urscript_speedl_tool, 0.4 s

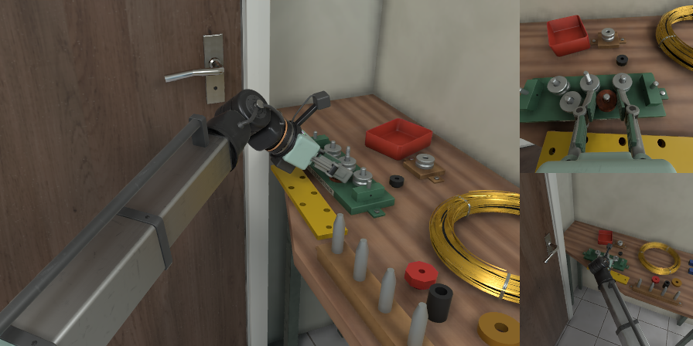R 144 481 855, 76 59 28, 35 0 -94, 34. Base. Camera 519, 0 50 87, 100 0 0

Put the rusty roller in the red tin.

speedl(in_tool([0.074, 0.001, -0.054, 0.00, 0.00, 0.00]), a=5)
rq_move(253)
set_base([0.000, 0.000, 0.000])
